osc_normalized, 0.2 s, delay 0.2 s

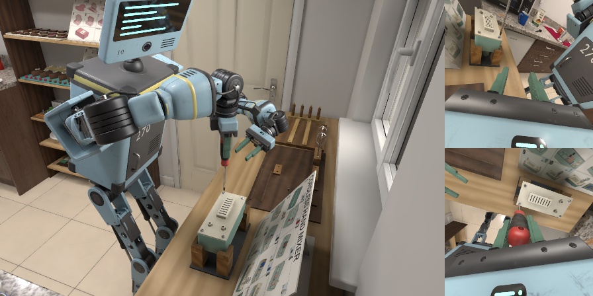R 470 -169 302, 1 2 -100, 49 -87 -1, 33. L 476 24 183, -46 -81 -36, -88 40 24, 42. Base. Camera 714 -910 760, -28 82 -50, 94 33 2

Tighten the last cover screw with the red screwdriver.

[-0.006, 0.002, -0.002, -0.009, 0.000, 0.685, 0.99, 0.000, 0.000, 0.000, 0.000, 0.000, 0.000, 0.23, 0.000, 0.000, 0.000]
